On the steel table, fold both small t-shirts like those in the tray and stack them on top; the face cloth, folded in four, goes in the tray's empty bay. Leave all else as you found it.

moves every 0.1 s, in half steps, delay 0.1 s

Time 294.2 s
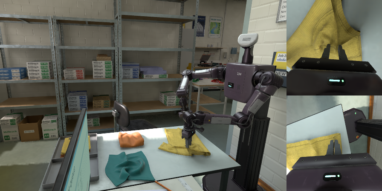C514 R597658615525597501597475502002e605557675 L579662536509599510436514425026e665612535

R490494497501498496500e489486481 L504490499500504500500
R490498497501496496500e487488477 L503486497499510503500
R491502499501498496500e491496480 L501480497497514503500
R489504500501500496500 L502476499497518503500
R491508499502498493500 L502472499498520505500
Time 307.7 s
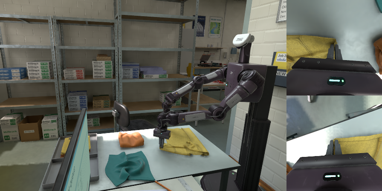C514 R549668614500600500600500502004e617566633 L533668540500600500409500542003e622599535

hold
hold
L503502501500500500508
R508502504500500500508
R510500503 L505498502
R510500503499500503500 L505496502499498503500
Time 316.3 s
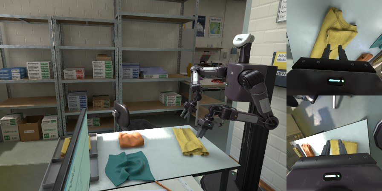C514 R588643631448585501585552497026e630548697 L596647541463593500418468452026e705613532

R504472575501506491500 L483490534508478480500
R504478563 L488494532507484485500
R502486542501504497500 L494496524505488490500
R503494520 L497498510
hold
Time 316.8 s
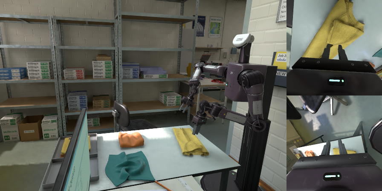C514 R589637649453588504588547493026e644542710 L592645549479598500424484437026e689619535

R501498497500500500500
hold
L502498499
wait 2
R501498497 L501500497
L501500496
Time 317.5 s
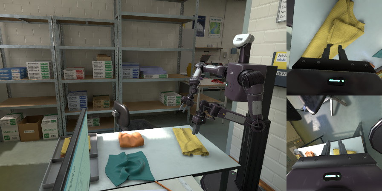C514 R589637649453588504588547493026e645542710 L592645549479598500424484437026e689619535

hold
hold
hold
B502494500
B507482500
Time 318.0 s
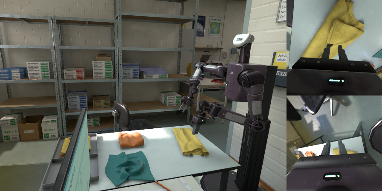C514 R589636649453588504588547493026e644542711 L592646549479598500424484437026e689619536

B511468500
B513461499
B513463499
B509475500
B504490500
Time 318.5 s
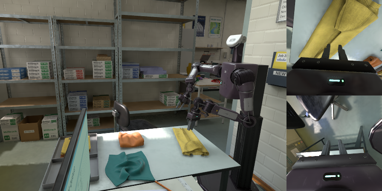C514 R584637669453588503588547492026e641542727 L588645569479598500424484437026e685619552

hold
hold
hold
hold
hold
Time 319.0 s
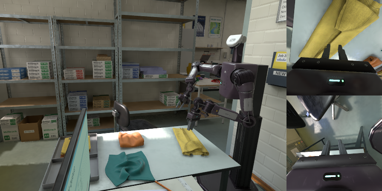C514 R584636667453588504588547493026e640542729 L588646567479598500424484437026e685619554

hold
hold
hold
hold
hold
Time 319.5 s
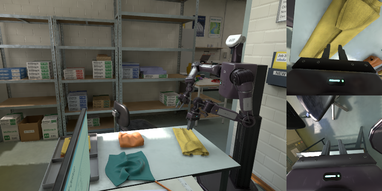C514 R584637668453588504588547493026e640542730 L588645568479598500424484437026e684619554

R502496499
R502490499e499492498 L502500499e499492498
R502484499e499484498 Le501484497
R502478499e497480499 Le502478495
R502474499e497476499 L502502499e504474494
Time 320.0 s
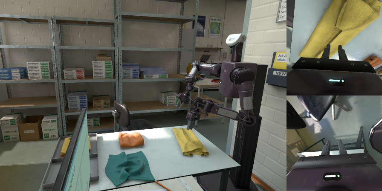C514 R584634668453588504588547493026e640540730 L588645568479598500424484437026e685617554

R501470497e497472499 Le504468494
R501468497e497468499 Le504466492
R502464499e497464499 Le504462492
R502460499e500462500 Le504460492
R502458499e500460500 Le503458490
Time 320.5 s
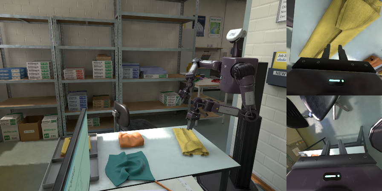C514 R584624668453588504588547493026e640530730 L587646568479598500424484437026e687606552

R504458499e497460499 Le501458491
R502458499e497460499 Le501458491
R501458497e497460499 Le499460492
R502458499e497460499 Le497460492
R502460499e499460498 Le497460492
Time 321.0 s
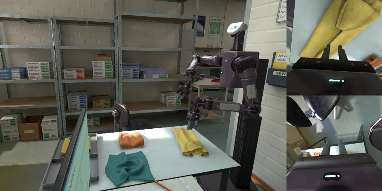C514 R584612668453588504588547493026e640518730 L588646568480598500424484437026e687594549

R502462499e497462499 Le495462493
R502466499e497468499 Le495466493
R502470499e497472499 Le494470496
R502474499e497476499 L502498499e495476498
R502478499e497480499 L502496499e496482499
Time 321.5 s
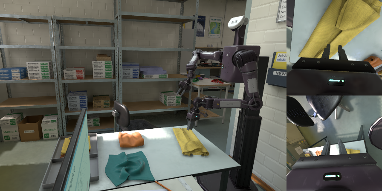C514 R584604668453588504588547493026e640511730 L588646568479598500424484437026e687586547

R503484497e499486498 Le496488499
R503490497
R502494499
hold
hold
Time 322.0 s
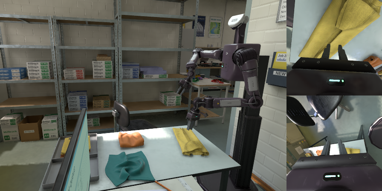C514 R584602668453588504588547493026e640507730 L588646568479598500424484437026e687583547

L502498499500500500512
L501498504500498500500
L502500510502494499500
L499500522501488497500
L498500535502482495500
L497502546504476494500
